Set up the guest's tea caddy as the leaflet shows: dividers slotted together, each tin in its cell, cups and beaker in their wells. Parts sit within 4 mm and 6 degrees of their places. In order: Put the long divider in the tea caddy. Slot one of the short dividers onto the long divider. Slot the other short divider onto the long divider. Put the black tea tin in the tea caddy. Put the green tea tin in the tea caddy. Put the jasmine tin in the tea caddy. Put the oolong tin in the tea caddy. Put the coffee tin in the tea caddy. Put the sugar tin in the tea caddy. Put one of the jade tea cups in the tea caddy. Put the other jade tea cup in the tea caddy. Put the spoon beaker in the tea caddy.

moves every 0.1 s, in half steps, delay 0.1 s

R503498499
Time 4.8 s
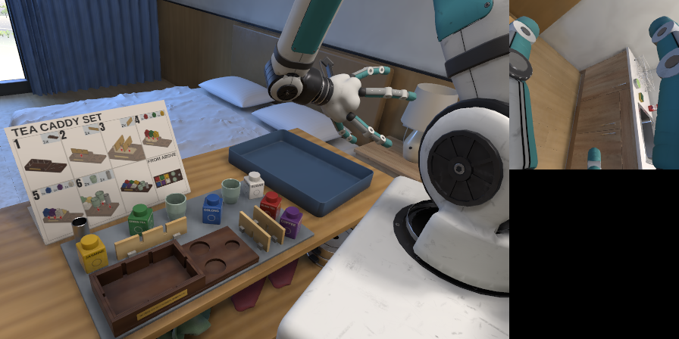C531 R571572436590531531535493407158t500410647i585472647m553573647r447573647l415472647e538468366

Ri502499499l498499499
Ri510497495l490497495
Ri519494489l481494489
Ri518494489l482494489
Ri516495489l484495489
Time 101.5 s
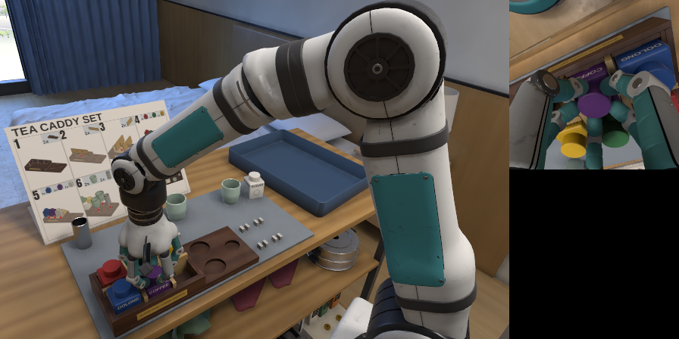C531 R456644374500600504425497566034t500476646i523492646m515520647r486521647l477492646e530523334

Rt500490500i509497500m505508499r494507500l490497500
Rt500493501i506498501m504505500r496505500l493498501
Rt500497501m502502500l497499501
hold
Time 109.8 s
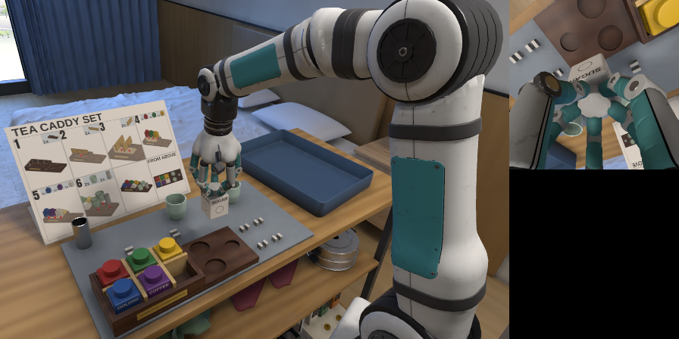C531 R481620413498600506431494572028t500479646i520494646m513518646r487518646l479494646e544520337

R463498404497494501500
R461498404497494501500
R462502406498494499500
R468522421498494499500
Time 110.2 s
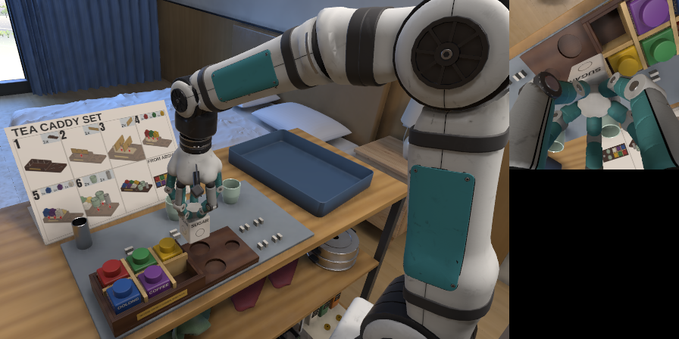C531 R473620395497600505428494569028t500479646i520494646m513518646r487518646l479494646e546519331

R477542438497494501500t500529481m477466467r525467467
R487544467
R497534489
R503518499
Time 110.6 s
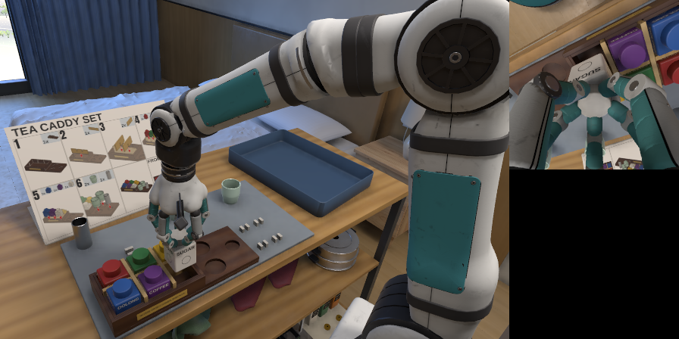C531 R468629384497600505426495567028t500479646i520493646m513518646r487519646l479494646e544519329

hold
hold
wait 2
R503498503
hold
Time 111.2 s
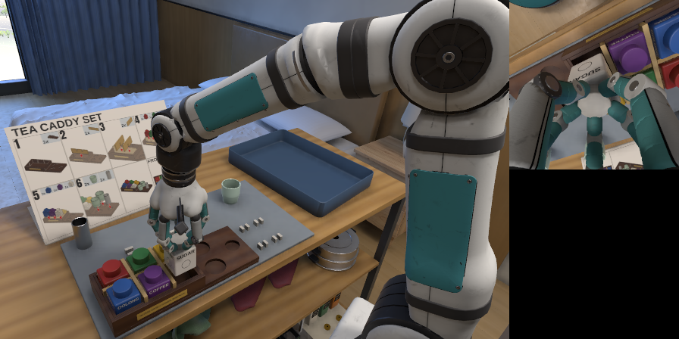C531 R468630384497600504426495567028t500479646i520493646m513518646r487519646l479494646e544519330

R504498501
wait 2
R504504501498502499500
R504508501
R502514501
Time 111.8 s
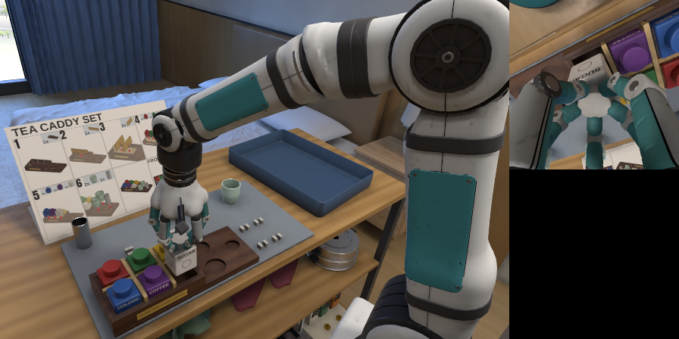C531 R469630384497600504426496567028t500479646i520493646m513518646r487519646l479494646e543519330

R502518501
R502528501
R504540499
R503544499t500528481m476467467r523466467l538511469
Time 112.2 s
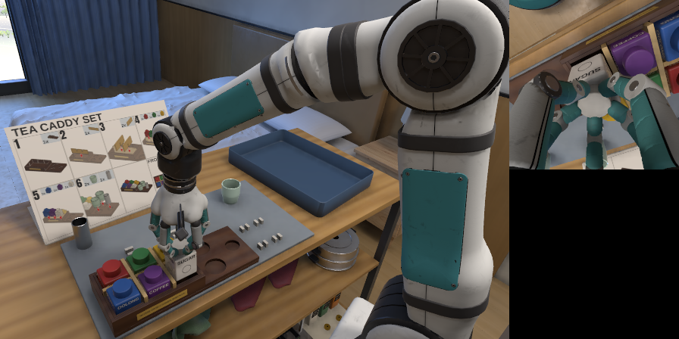C531 R469635384497600504426496567028t500479646i520493646m513518646r487519646l479494646e542520332

R502540501
R502528501
R504516499
R504506499
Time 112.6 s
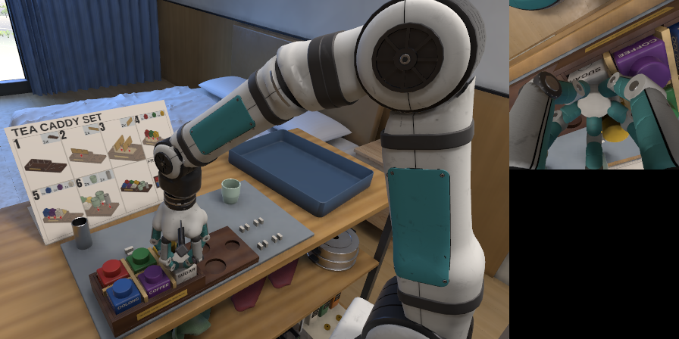C531 R468644384497600503426496567028t500479646i520493646m513518646r487518646l479493646e537521335

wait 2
R502500501t500515492i477507486m486481487r514481487l522507487
Rt500501500i499500500m500499500r500499500l501500500
Rt500499500i501500500m500501500r500501500l499500500
hold
Rt500500499i500500499m500500499r500500499l500500499
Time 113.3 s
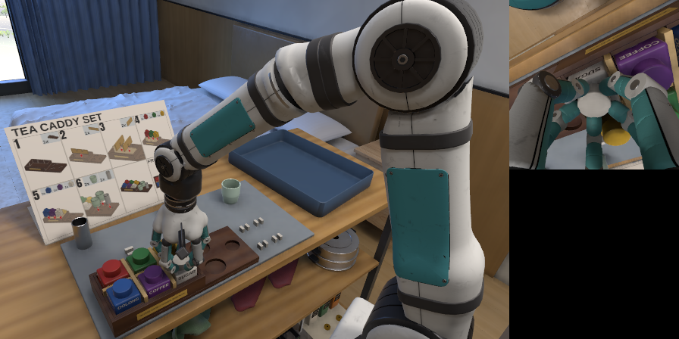C531 R469644384497600504426495567032t500477647i522493647m514520647r486520646l477493646e537521335

Rt500500499i500500499m500500499
Rt500496500i504499500m502503500r497503500l496499500
Rt500491500i509497500m505507500r495507500l492497500
Rt500490500i509497499m506507500r494507500l491497500
Rt500495501i505498500m503504501r497504501l495498501
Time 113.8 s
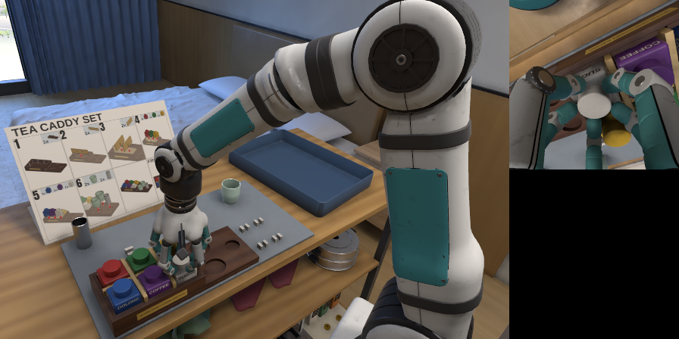C531 R469645384497600504426496567046t500469646i529491646m518525646r482525646l471491646e537521335

hold
hold
Rr501499500
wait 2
R502484501
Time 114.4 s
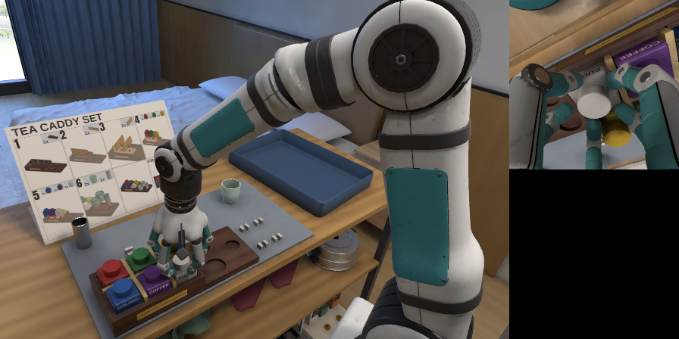C531 R469645384497600504426496567049t500468647i531490647m519526647r481526647l469490647e537521335

R501468504t500499500i501500500r500501500l499500500
R498456527505502504500t500495500i504499500m502503500r498504500l496499500
R492454552508504509500t500492500i507498500m504506500r495506500l493498500
R486468577511504512500t500490500i510497500m506509500r494508500l490497500
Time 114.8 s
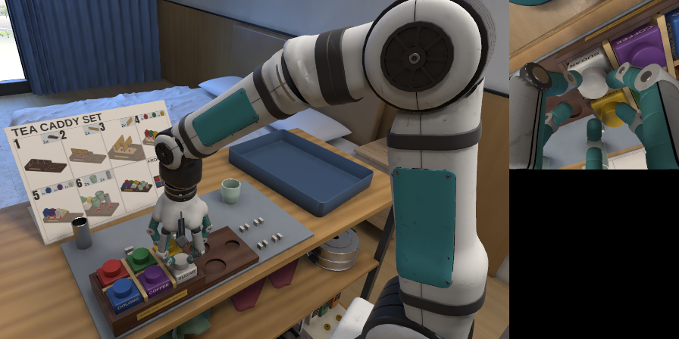C531 R468638388495600506427492568053t500465647i533489647m520527647r480528647l467489647e539520334

R483488593513504512500t500491500i510497500m506508500r494508500l490497500
R481498601515504513500
R478500602517504514500
R479500600517504514500
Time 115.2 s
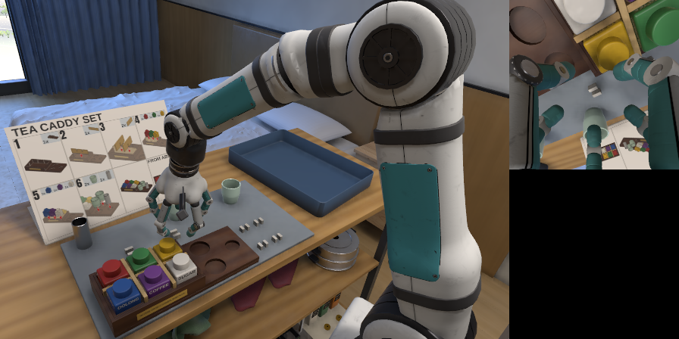C531 R463635409486598516430479569073t500455647i543486647m526536647r474536647l457486647e537522339

R481500599516504516500
R481500599516504516500
R481500599517504514500
R481506595517504514500
